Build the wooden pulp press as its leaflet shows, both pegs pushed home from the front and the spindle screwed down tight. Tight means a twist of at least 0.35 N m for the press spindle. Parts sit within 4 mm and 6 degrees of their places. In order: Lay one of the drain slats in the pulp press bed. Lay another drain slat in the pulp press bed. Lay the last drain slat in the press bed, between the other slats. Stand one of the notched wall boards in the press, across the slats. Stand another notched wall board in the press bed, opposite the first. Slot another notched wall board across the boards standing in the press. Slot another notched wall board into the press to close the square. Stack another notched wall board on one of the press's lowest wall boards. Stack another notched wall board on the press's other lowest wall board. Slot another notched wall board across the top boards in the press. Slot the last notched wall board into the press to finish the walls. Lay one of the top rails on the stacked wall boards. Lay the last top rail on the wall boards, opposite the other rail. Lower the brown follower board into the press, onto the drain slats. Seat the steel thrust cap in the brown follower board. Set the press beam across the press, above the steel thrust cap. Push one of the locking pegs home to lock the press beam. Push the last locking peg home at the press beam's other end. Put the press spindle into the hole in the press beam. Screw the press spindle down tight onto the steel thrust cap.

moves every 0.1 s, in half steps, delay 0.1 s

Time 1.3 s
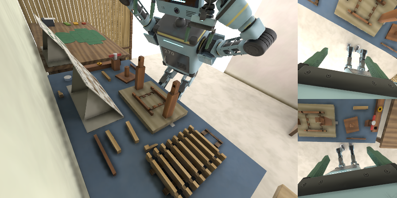C540 R495541479500600500421500562110e463523539 L567559438500600500422500563110e632541415

hold
R500494500 L500494500
R501482502e503484500 L501482502e496490498
R502466503e504466505 L501468502e498472501
R501454502498500501500e507456505 L501456502498500501500e502458506
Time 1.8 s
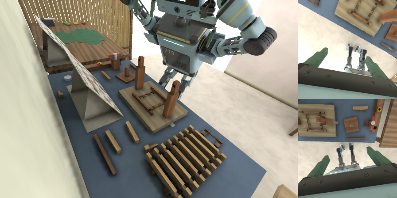C540 R495537480500600500421500562110e463519540 L567555438499600500422500563110e631538415

R500448500e512454503 L501446502e503450510
R500450500e512456503 L500448500e503450510
R501458502e508460504 L500458500e502458506
R500464500e505462503 L500464500e501464504
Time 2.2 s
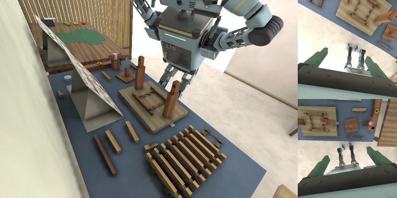C540 R495526480499600500421500562110e466509540 L567544438499600499422500563110e632528417

R499462498e505462503 L500464500e501462504
R499462498e504462502 L500462500e501460504
R500462500e504460502 L499462498e501460504
R499470498e501462504 L499470498e501466502
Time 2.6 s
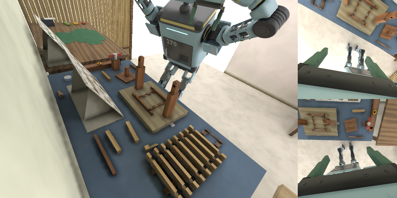C540 R495517480499600500421500562110e467500541 L567535438499600499422500563110e632519418

R498486497502500499500e500476503 L499484498502500499500e502478499
L498498497
R499502498
hold
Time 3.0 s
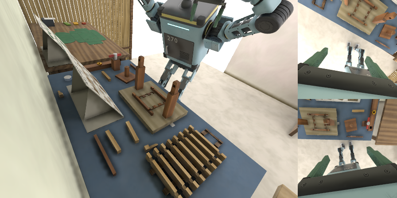C540 R495516479500600501421500562110e467497541 L567534437500600500422500563110e632516418

hold
L501498502
E500507
E500525
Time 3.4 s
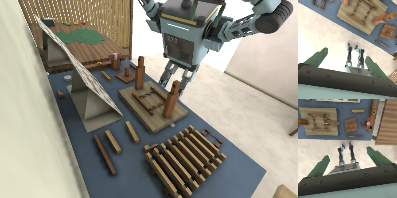C540 R495516479500600501421500562110e467497541 L567533438500600500422500563110e632516418

R500500500 E500542
E500545
E500531
hold
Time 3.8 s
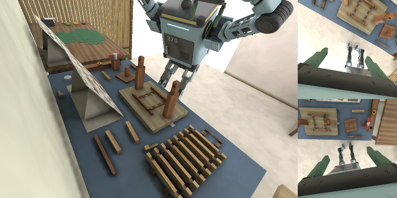C540 R495516479500600500421500562110e467497541 L567533438500600500422500563110e632516418

hold
hold
hold
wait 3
B503503498
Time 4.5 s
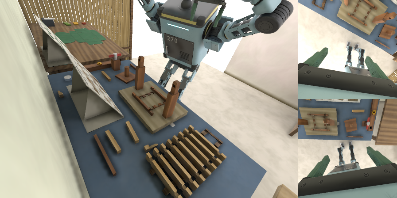C540 R495516479500600500421500562110e467497541 L567533438500600500422500563110e632516418

B509508495
B514513492
B519518489
B523522486
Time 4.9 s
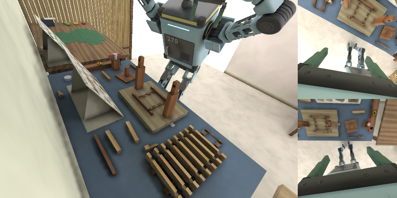C540 R494516474500600500423500563110e467497536 L565533430500600500424500564110e630516409

B527526484
B531528482
B534531480
B536533479
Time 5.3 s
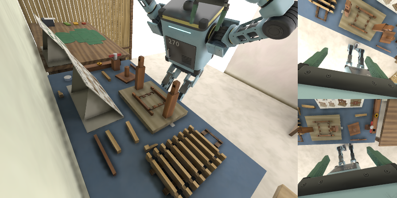C540 R491516461500600500426500568110e468497524 L560533413500600500427500569110e624516388

B537535478
B538535478
B538535478
B538534478
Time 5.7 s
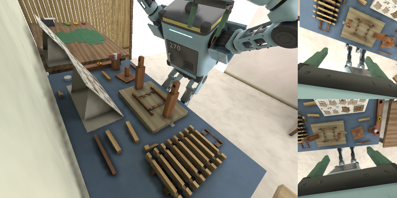C540 R487516443500600500431500573110e468497509 L552533392500600500432500573110e614516363

B536533479
B534532480
B531529481
B528526483
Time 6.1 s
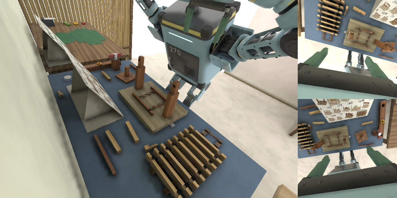C540 R482516428500600501436500577110e468497495 L544533373500600500437500578110e604516340

B524522486
B519518489
B515514491
B510509494
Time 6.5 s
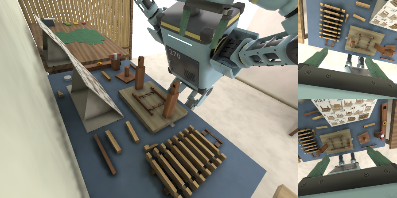C540 R479516420500600501439500579110e467497487 L538534362500600500440500580110e597516327

B504504497
hold
hold
hold
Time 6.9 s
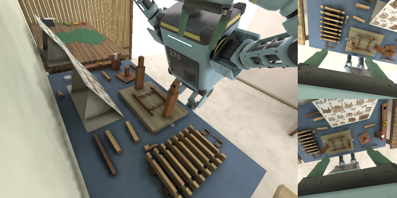C540 R478516420500600500439500579110e467497486 L538533361500600500440500580110e596516326

hold
R478502526e493502530 L467508490500502500460
R456504559e486504562 L438514483500506500460
R438510579e480510580 L428528486500518500460e455506504
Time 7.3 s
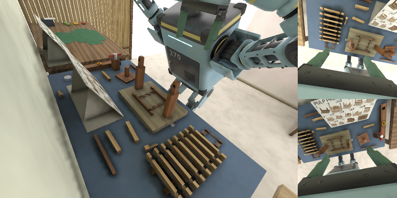C540 R474516425500600501439500579110e465498493 L531535359500600500442500581086e591517326

R435518584e481516586 L435540486500530500460e468502503
R436528582e481526586 L446552485500536500466e473512500
R440536580e482536581 L454558485500536500500e474524495
R442544577e482544577 L458564489499536502500e481518496
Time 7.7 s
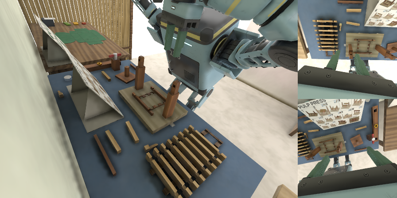C540 R460522444500600500439500579110e461504512 L518546356501600501464500593038e584520326

R441554576e482550574 L462566491499538502500e485516496
R444564571e484554571 L468568493500538500500e485526494
R449572564e490558567 L470572493500536500500e482534491
R454578561e493560562 L473574492500536500500e484538491
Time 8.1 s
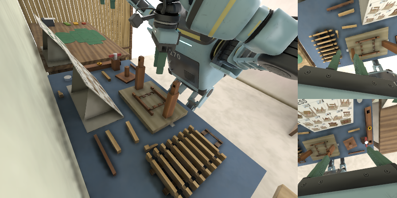C540 R447536460500600500439500579110e457516528 L511561354500600500493500600038e580525325

R458580556e497560560 L475572494502536501500e486538492
R459586554e501558556 L478574493502536501500e486538492
R460588550e505558554 L479574494500536500500
R465592544e508556549 L481574496499536502500
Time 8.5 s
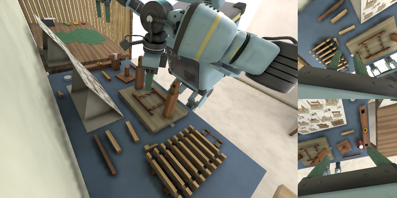C540 R438555472500600500439500579110e457529540 L506578353501600501521499598038e577533323

R472592537e510548540 L479574494499536502500
R482578524 L482574494500536500500
R490560513 L482576494500536500500
R496532505 L482576494500536500500
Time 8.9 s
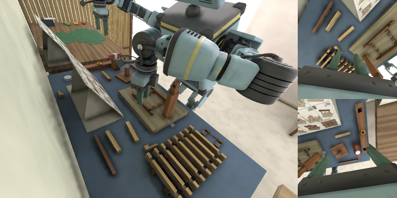C540 R434572477500600500439500579110e459538547 L501594352500600500547500588038e573542322

R500508500 L482574494500536500500
L482576494500536500500
R500500500 L484576495500536500500
L482576497499536502500
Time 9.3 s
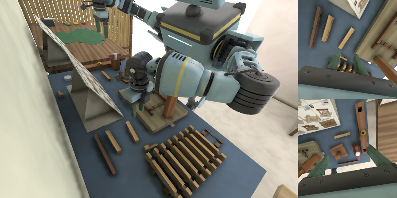C540 R434573477500600500439500579110e459538548 L497611350501600500570499571038e570551323

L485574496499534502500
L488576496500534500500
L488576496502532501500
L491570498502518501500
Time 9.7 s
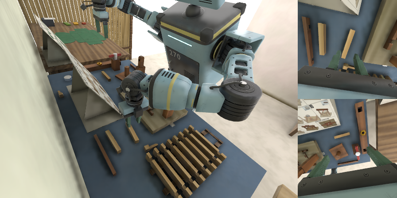C540 R434573477500600500439500579110e459538548 L494628350500600500586500550038e567561325

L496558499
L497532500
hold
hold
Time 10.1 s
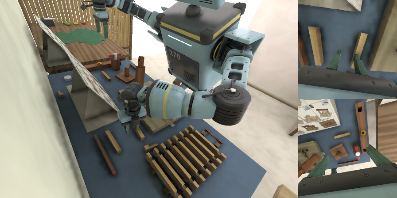C540 R434573477500600500439500579110e459538548 L493636350500600500587500549038e565565326

hold
L501500498
L502496501500500500489e498490499
L510478507500498500500
L518462516500496500500
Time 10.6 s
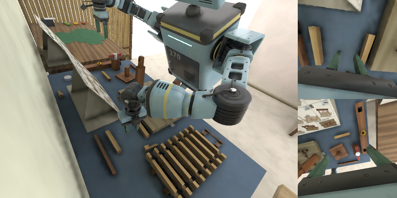C540 R434574477500600500439500579110e459538548 L494635350500600500587500549028e566563325

L536472529500492500500
L549494542500490500500
L542516534
L523528520500498500500
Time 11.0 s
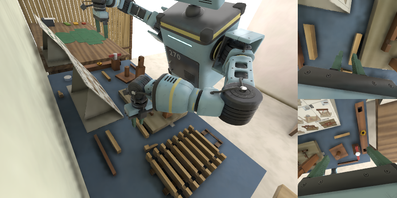C540 R434573477500600500439500579110e459538548 L502631357500600500584500554027e571562323

L508522509500498500500
hold
hold
hold
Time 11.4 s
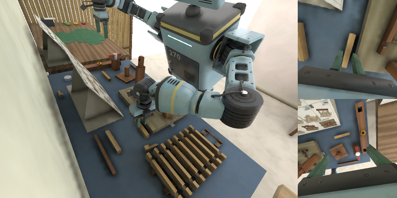C540 R434573477500600500439500579110e459538548 L504635358500600500584500555027e572564323

L500502500
L500508500
L500512500
L502512501
L502510501
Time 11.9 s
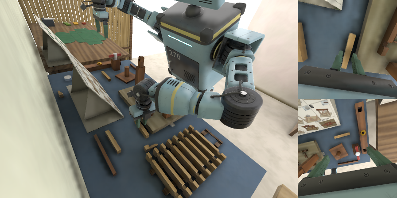C540 R434573477500600500439500579110e459538548 L504637358500600500584500555027e572565323

L500510500
L500510500e496498502
L500512500
L500510500
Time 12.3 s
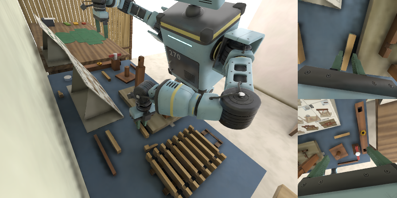C540 R434573477500600500439500579110e459538548 L504639359500600500584500555027e571565323

L501512498
L501512498
L500512500
L500510500
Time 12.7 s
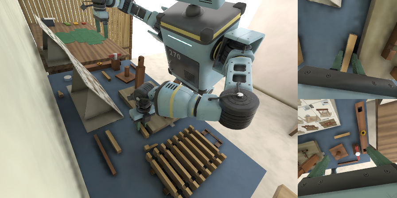C540 R434573477500600500439500579110e459538548 L504642358500600500584500555027e571567324

L500510500
L500510500
L500506500
hold
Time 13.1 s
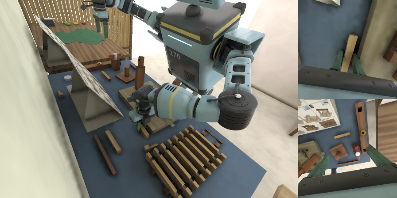C540 R434573477500600500439500579110e459538548 L504644358500600500584500555027e571568324

hold
L500500500500498500473
hold
hold
hold
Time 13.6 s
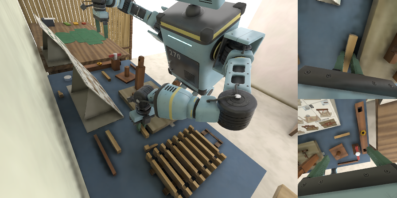C540 R434573477500600500439500579110e459538548 L504644358500600500583500555017e571568324

hold
hold
Le494490501
L499500502e487470500
L499500502500502500500e478456503
